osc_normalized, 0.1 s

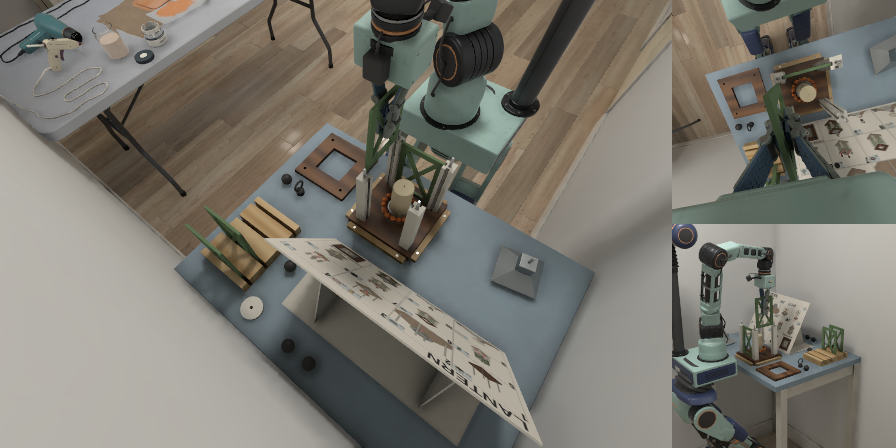R 322 -12 270, -5 -3 -100, -1 100 -3, 5. Base. Camera 692 203 698, -33 -33 -88, -63 78 -6

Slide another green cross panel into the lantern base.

[-0.001, 0.000, -0.012, -0.013, 0.018, -0.002, 1.00, 0.000, 0.000, 0.000]
